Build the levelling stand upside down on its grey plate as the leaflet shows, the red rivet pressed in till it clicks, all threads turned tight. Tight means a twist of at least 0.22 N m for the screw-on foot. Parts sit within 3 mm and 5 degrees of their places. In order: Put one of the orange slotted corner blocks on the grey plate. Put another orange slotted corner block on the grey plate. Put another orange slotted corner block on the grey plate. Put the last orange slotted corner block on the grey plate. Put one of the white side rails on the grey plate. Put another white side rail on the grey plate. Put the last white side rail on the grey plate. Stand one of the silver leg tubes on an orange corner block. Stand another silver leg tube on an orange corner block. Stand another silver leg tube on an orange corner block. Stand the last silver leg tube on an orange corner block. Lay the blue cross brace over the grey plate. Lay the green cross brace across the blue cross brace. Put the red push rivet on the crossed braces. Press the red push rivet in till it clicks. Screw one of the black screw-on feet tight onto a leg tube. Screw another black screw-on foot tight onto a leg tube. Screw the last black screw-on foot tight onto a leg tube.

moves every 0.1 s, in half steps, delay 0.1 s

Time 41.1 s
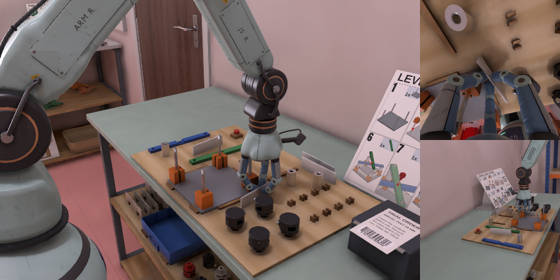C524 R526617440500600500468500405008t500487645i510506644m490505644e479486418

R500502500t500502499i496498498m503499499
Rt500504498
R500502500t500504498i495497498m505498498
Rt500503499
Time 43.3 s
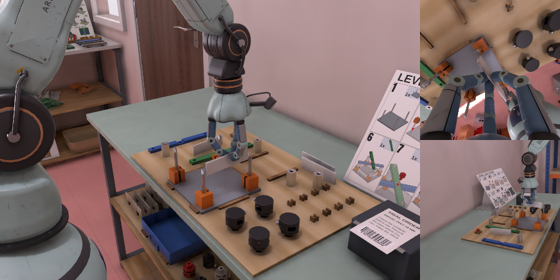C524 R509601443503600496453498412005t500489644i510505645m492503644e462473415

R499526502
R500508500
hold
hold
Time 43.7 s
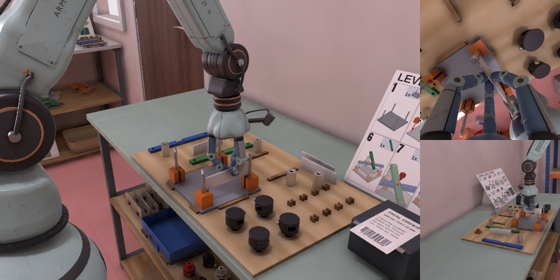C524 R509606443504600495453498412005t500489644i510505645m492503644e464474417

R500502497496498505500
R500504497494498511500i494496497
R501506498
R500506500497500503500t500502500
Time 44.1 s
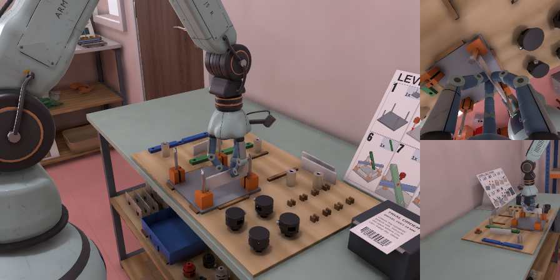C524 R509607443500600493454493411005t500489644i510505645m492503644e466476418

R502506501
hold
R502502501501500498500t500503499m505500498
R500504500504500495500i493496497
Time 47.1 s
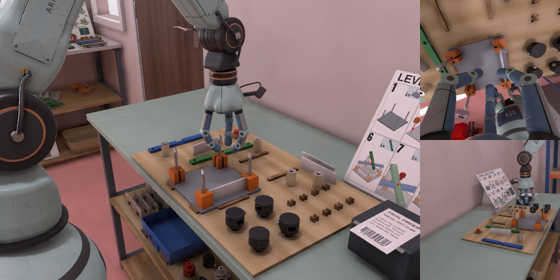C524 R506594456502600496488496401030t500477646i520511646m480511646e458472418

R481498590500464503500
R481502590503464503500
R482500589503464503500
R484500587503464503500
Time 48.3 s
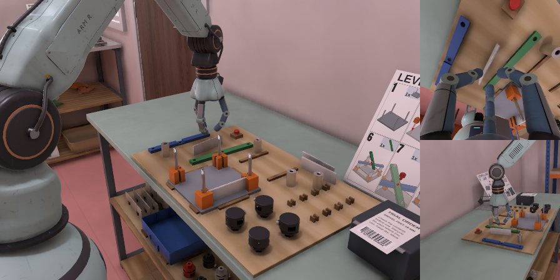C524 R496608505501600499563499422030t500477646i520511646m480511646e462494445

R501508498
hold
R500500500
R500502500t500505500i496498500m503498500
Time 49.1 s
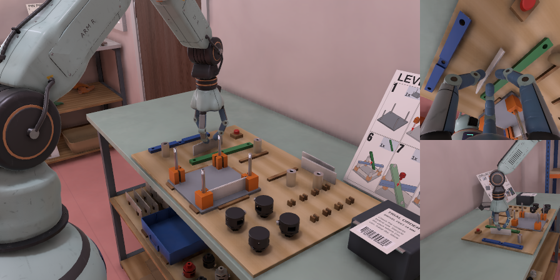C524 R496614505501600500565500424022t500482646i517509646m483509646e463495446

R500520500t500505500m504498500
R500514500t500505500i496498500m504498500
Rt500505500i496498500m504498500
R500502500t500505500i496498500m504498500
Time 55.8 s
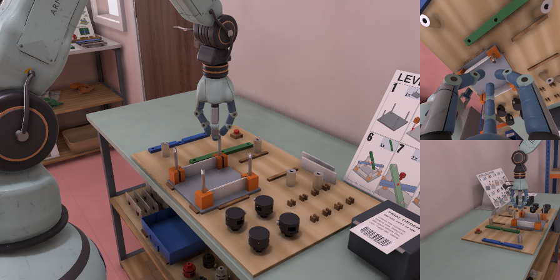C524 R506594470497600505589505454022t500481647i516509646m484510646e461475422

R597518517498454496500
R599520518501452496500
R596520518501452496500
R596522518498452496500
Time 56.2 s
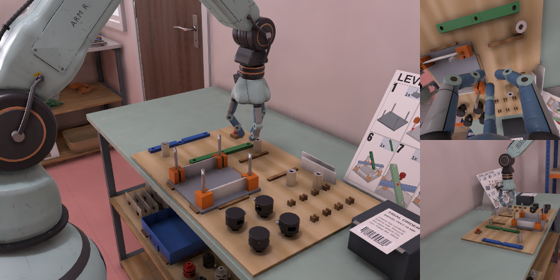C524 R528598474498600503599502489022t500481647i516509646m484510646e473487427

R594520517498452496500
R597520517501452496500
R596522518500452497500
R594526517500454497500
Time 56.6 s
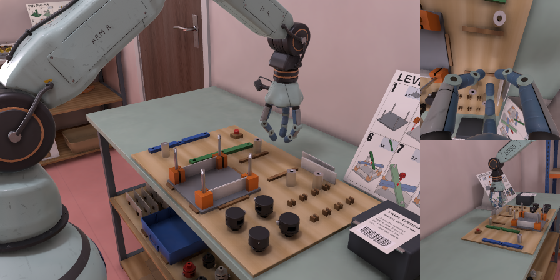C524 R546602478499600502598501521022t500481647i516509646m484510646e483498430

R587532516500454497500
R558536511500464497500
R531536507498476496500
R512522504500486497500
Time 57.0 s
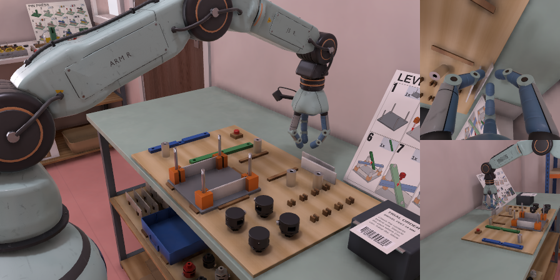C524 R562610481499600500586501550022t500481647i516509646m484510646e494521434

hold
R500500500501500498500
hold
hold
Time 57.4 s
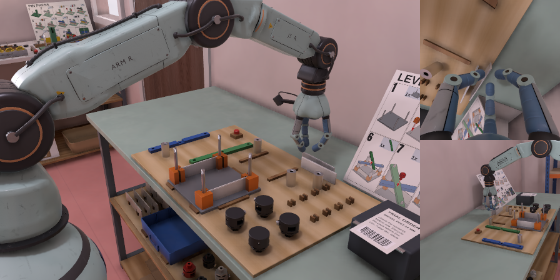C524 R562610481500600500585500552022t500481647i516509646m484510646e494521434

R498514499t500501500m501499500
R498526499t500504498i496497498m504497498
R498526499t500503500i498498500m503498500
R500518500t500503499i496498499m503498499
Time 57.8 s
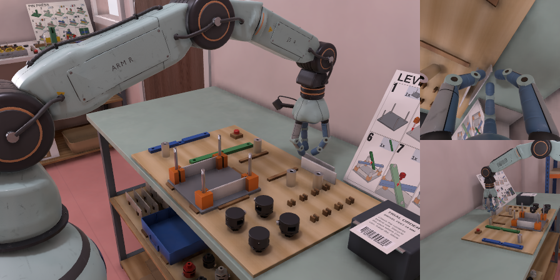C524 R562615481500600500585500552016t500484646i514508646m486508645e495523434

R500510500t500505498i494497497m506497497
Rt500501500i499500500m501500500
Rt500503499i496498498m504498498
Rt500498501i502501501m498501501
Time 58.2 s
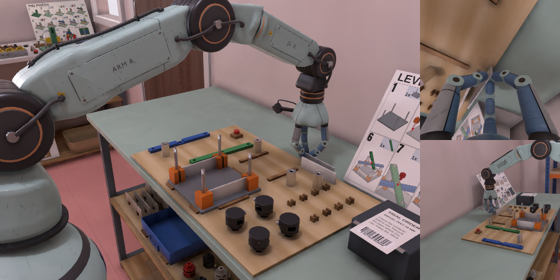C524 R562616481500600500585500552010t500486645i511507645m489507645e495524434

Rt500502499i497498499m503498499
R500502500t500502501i500500502m500500502
hold
R500502500t500497502i499499502m501500502
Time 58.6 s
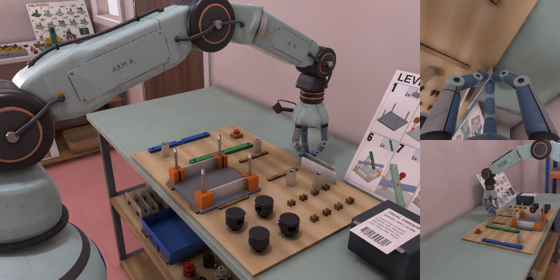C524 R562616481500600500585500552008t500488646i510506646m490506646e495524434

Ri497498501m503498501
hold
Ri496497500m504497500
R497500503i495497500m505497500
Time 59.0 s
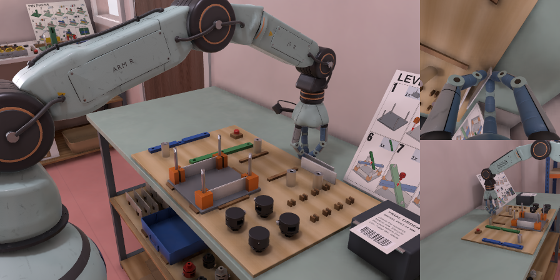C524 R562616481500600500585500552006t500484647i508505647m492505647e495524434

R495498509499500502500t500504498i497498498m503498498
R489498520497500503500t500508497i493496495m507496495
R485500529t500510497i491495494m509495494
R481500533499500502500t500508497
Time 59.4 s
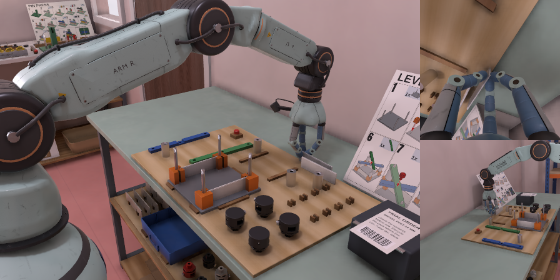C524 R560616484499600499585501552002t500487646i506503646m494503646e495525436

R479500535497500503500
R483500527
R489502520499500502500
hold
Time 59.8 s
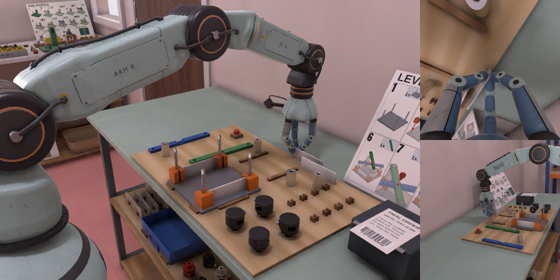C524 R556616490497600498585503552002t500488646i506503646m494504646e493530440

hold
R500500500
hold
Rt500505498i493496496m507496496
Rt500502499i497498499m503498499
R500500497t500499500i501500500m499500500
R500500497501500498500t500497500i503501500m497501500
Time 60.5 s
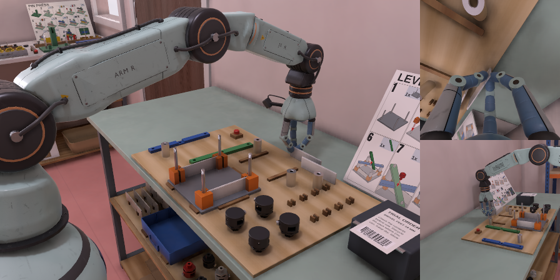C524 R556616491497600498585504552003t500487647i506504647m494504647e493530440

R500500497503500497500t500495500i504502500m496502500
R503500493504498495500
R506500487504498495500t500498500i505503500m495503500
R512502479t500502500
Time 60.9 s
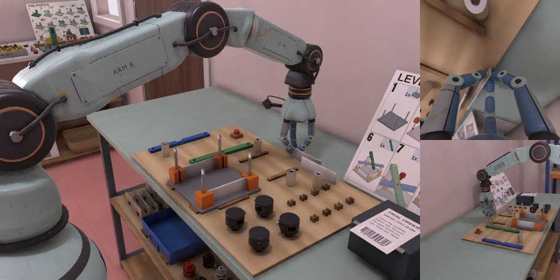C524 R557616489500600500585500553011t500482647i510505647m490506647e492525439

R516502474
R517504473
R517502473i501501500
R512502479
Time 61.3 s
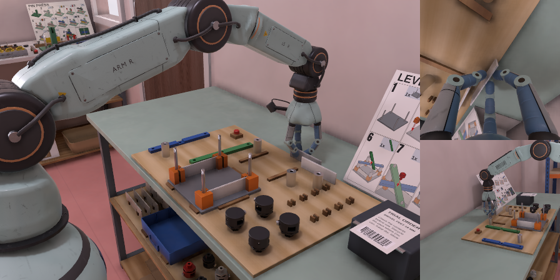C524 R560617484500600500585500553014t500484647i513507647m487507647e494524436

R509500486
R503500493
hold
hold
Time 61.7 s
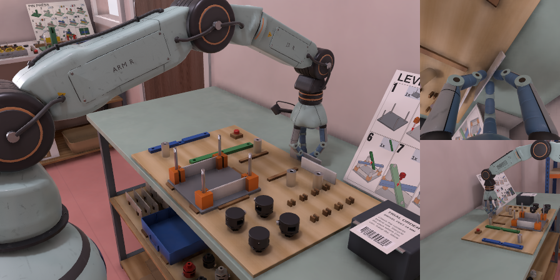C524 R561617481500600500585500553015t500485647i514508647m487508647e495524435

R500502500t500505500i496498500m504498500
R498504499i496497500
Rt500505500i496497500m505497500
Rt500504500i495497500m505497500
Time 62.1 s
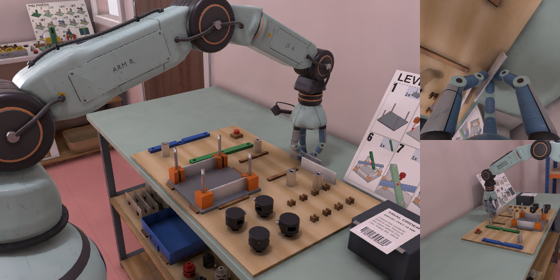C524 R561618481500600500585500553008t500488647i511506647m490506647e495524435

Rt500500499i499500500m505497500
Rt500500499m506496499
Rt500505498i496497498m504497498
Rt500509497i492495496m507495495
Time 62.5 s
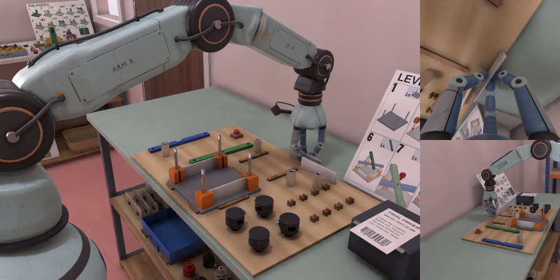C524 R561618481500600500585500553005t500488647i509506647m494505648e495524435

R500498500t500510496i490494495m507494494
R500494500i492494495m508494494
R500482500
R498466499m507494495
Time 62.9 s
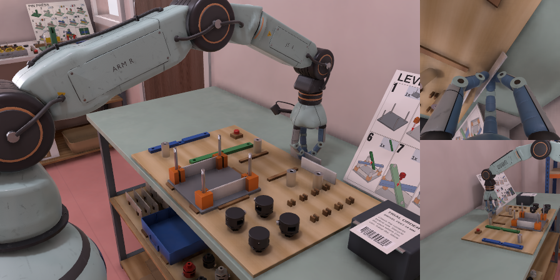C524 R561616481500600500585500553002t500490647i507505646m494505647e495523435

R491440495m506494495
R478422492
R451426484
R426440476499500502500
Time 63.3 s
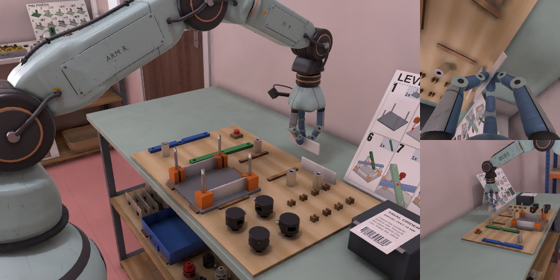C524 R556602479501600501585499553002t500490647i506505646m494505646e489508432

R415446472497500503500
R410450471
R411454469497498503500
R413454471
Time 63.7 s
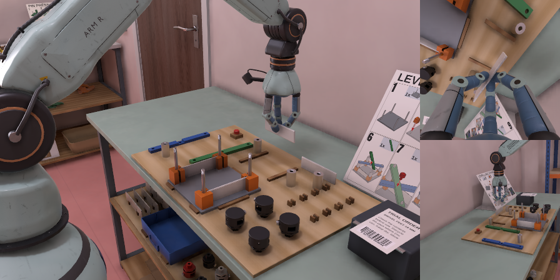C524 R537591472500600500585500553002t500490647i506505646m494505646e476488426

R410456471496500505500
R412468472
R421504474499500504500
R434544477499500504500
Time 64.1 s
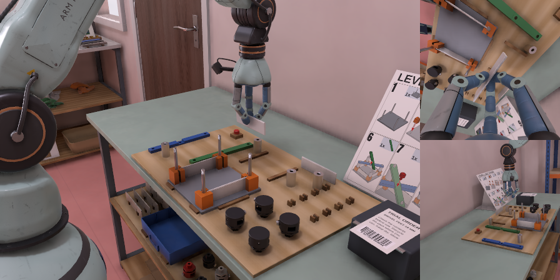C524 R518586466498600499584502554002t500490647i506505646m494505646e463476420

R460576486496500505500i494495496m506494496
R484590495
R497578500
R498554499500500503500
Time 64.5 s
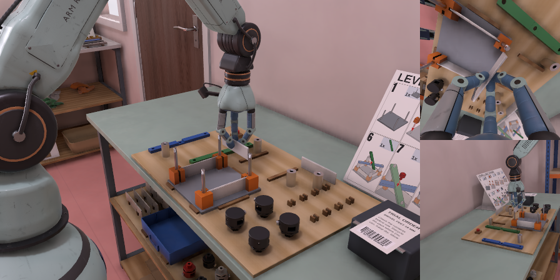C524 R513603464496600497584505554002t500490647i506505646m494505646e467481425

R498528499t499509495m505494496
hold
hold
hold
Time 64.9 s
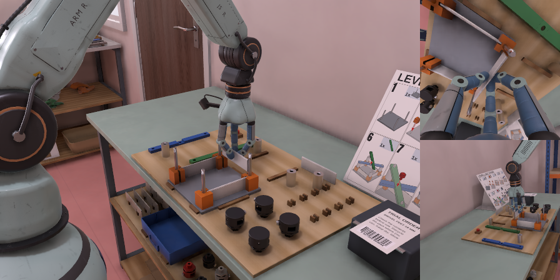C524 R512606464495600497584506554002t500490647i506506646m494505646e469482426

R497500500497496497500
R497502500494494495500
R497506500495496496500
R498508499
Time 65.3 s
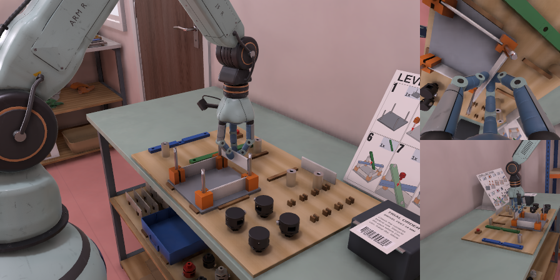C524 R512607464498600494583505556002t500490647i506506646m494505646e469483427

R499506502
hold
R499502502502500501500
R500504500503500503500
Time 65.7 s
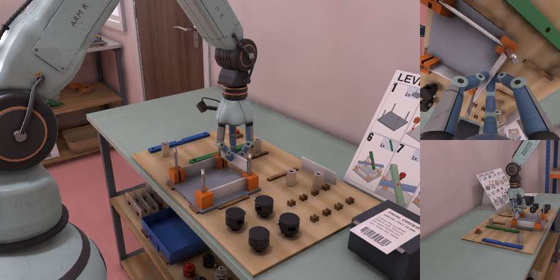C524 R512608464498600494583505556002t500490647i506506646m494505646e469483427

R501508498506500502500
R503508497506500502500
R501506498
R500502500
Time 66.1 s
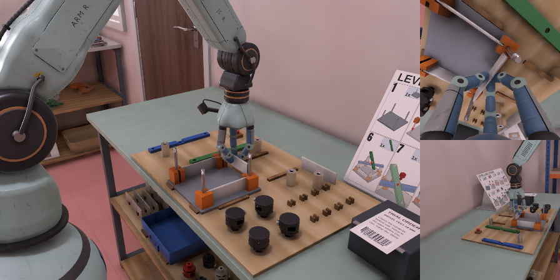C524 R512609464496600498583505556002t500490647i506506646m494505646e470484427

hold
Rt499509496i495495497m505495497
R500502500
R500516500
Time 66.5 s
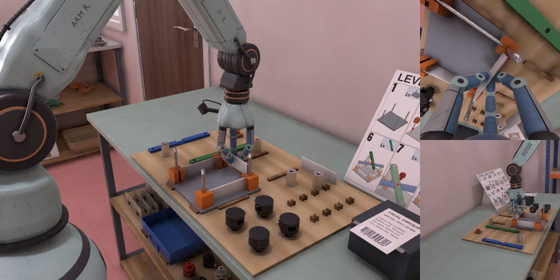C524 R512610464496600498583505556002t500490647i506506646m493505646e470484427

R498530499
R500530500
R500520500500498500500
R500512500
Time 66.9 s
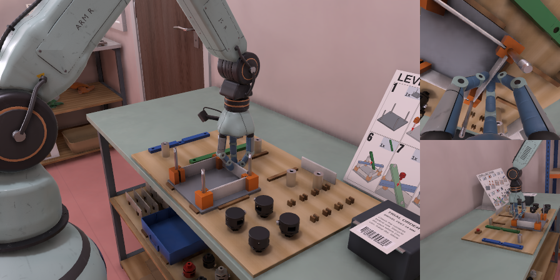C524 R512615464496600498582505556002t500490647i506506646m493506647e472486429

hold
hold
hold
R500498500t500504498i497497498m503497498
Rt500499500i499500500m501500500
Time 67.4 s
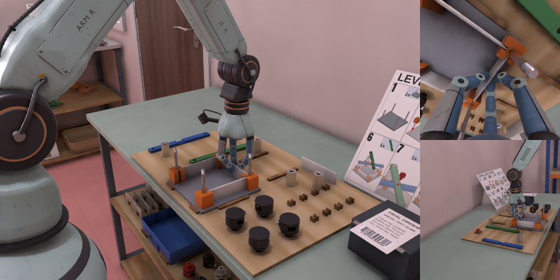C524 R512616464496600498582505557002t500490647i506506646m493506647e473487429

Rt500498500i502501500m498501500
R500496500t500496500i504502500m496502500
R500484500t500491500i509504500m490505500
R503470500t500487499i512505500m488506500
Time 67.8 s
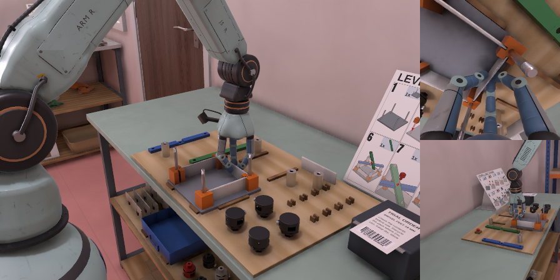C524 R512615464496600498582505557008t500487647i509507646m491507647e472486429

R521452499t500491499m490504500
R544442500500502500500
R571462498i503501500
R594488499501500498500
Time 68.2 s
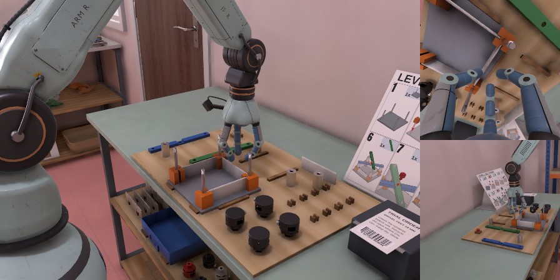C524 R517606464496600498582505556029t500476646i519512646m481511647e471483426

R601506499
R601510499500502497500
R601510499501502496500
R601512499
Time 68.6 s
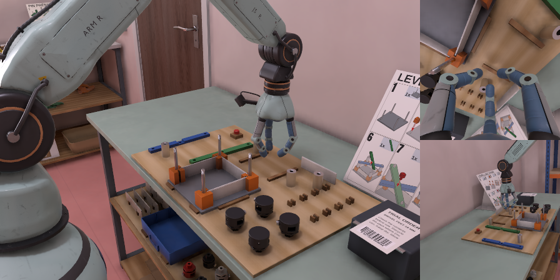C524 R541605464497600498583504556031t500476646i520512646m480512647e484496426

R601512499501502496500
R597514498502502494500
R572518500
R544522500503500497500
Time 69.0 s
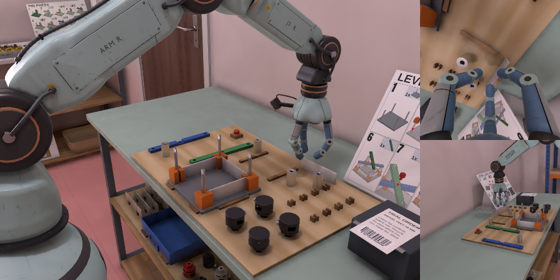C524 R562608464499600499584501555031t500476646i520512646m480512647e495511426

R520516501
hold
hold
R500498500
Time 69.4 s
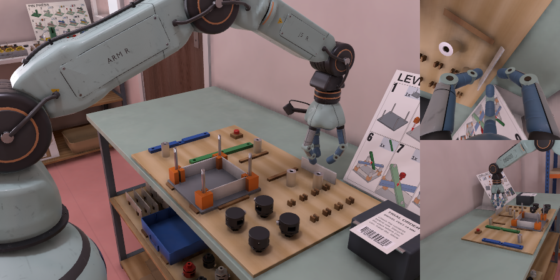C524 R566610464500600500584500555031t500476646i520512646m480512647e496514426

R500500500t500504500i496497500m504497500
R500512500
R500522500501498498500t500504500m504497500
R500526500t500504500i496498500m505498500
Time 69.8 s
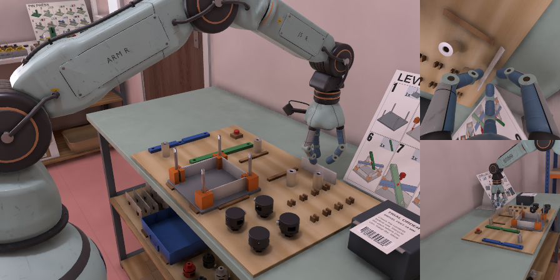C524 R566612464500600500583500555024t500480646i517510647m483510647e496515426

R500526500t500504500i496498500m505498500
R500522500t500504500i496498500m505498500
R500514500t500504500i496497500m505497500
Rt500504501i496497500m505497500
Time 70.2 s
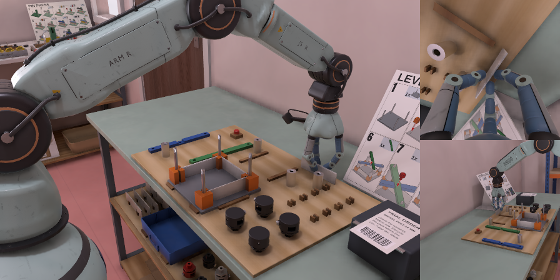C524 R566617464501600501583499556014t500484646i513508647m488507647e497517427

Rt500504501i496497500m505497500
Rt500504500i495498500m505497500
Rt500501500i495498500m505497500
Rt500503499i498499499m503498499
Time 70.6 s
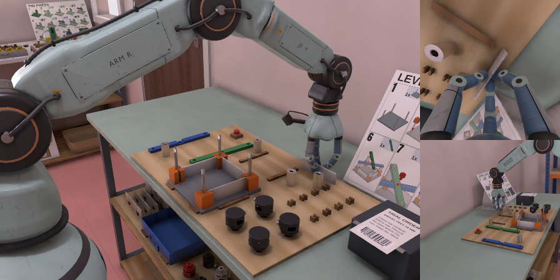C524 R566617464501600501583499556005t500488647i509505647m493505648e497517427

Rt500506497i496496496m506495495
R500502500t500509495i493495494m508494493
Rt500508496
R500498500t500508496i493496496m507495495
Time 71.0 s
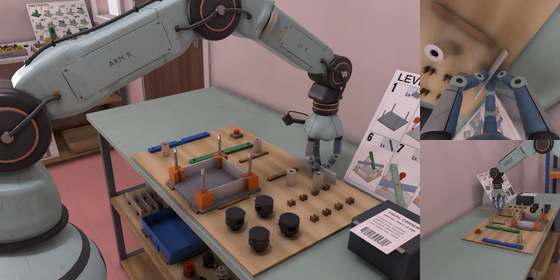C524 R566618464501600501583499556002t500489647i507505646m495504646e497517427

R500494500t500508497
R500480500
R496464499
R474444494
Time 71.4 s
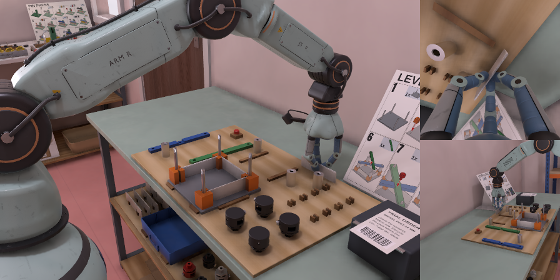C524 R566614464501600501583499556002t500489647i507505646m494505646e496514426

R449432490
R427438485499502502500
R411452482
R403462480497502503500
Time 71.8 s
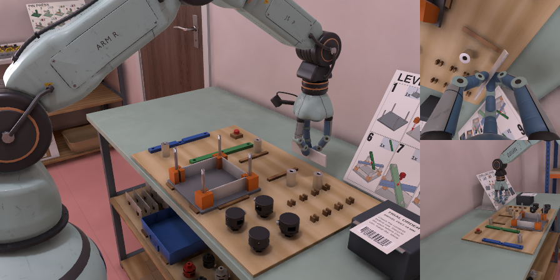C524 R554602461501600501583499555002t500489647i507505646m494505646e485495423

R400464478
R401464479497500503500
R400464478
R400466481497502503500
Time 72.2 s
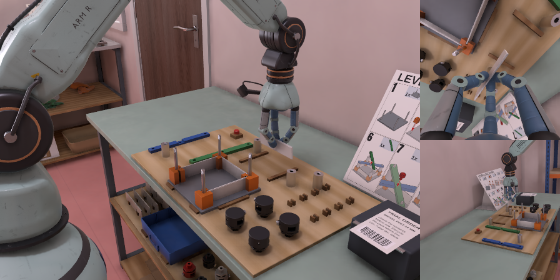C524 R532594456500600500584500555002t500489647i507505646m494505646e470479418

R401466479
R401466479498500506500
R401466479
R401470479497502503500
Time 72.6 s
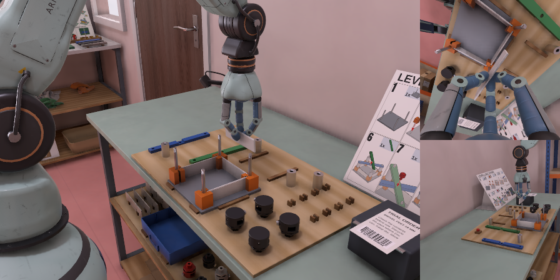C524 R510586451499600499584502554002t500489647i507505646m494505646e455468411

R400480481497502503500i493495496m506494496
R410512481
R426550484499502504500
R455580492
